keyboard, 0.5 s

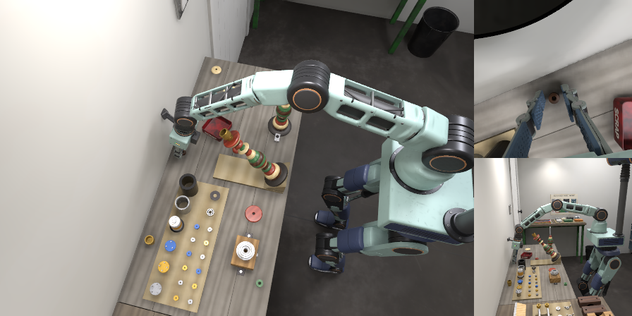R -184 1051 525, -20 98 7, 36 0 93, 34. Base. Camera 1077, 1 91 42, 100 -1 0

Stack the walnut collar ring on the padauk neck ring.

> f3 x24
